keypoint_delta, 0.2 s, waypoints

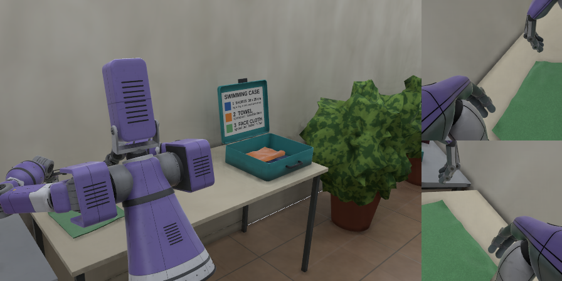R -507 810 1607, -3 100 2, -89 -3 45, 53, tips 15 13 124, 21 81 125, 4 81 125, -12 81 122. L -673 797 1466, -1 100 3, 26 3 -96, 53, tips 15 -13 124, 21 -81 125, 4 -81 125, -13 -82 122. Base. Camera 922, 1 33 94, 100 -3 0

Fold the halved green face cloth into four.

R534460464511499495491500505t500492500i500507500m500507500r500507500 L535470471505499489499500510t500507500i500493500m500493500r500493500 B500500500
